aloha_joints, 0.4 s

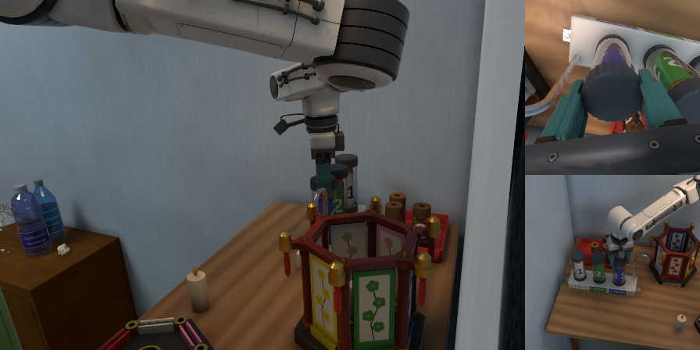R joints -11 75 -108 109 70 -79 113, 576 423 179, 0 0 -100, -19 98 0, 56. Torso joints 584. Base. Camera 701 -395 490, -29 90 -32, 96 28 -9
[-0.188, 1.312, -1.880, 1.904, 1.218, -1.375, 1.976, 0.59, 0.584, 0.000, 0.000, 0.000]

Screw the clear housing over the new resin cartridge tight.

[-0.189, 1.312, -1.879, 1.906, 1.218, -1.377, 1.983, 0.72, 0.584, 0.000, 0.000, 0.000]
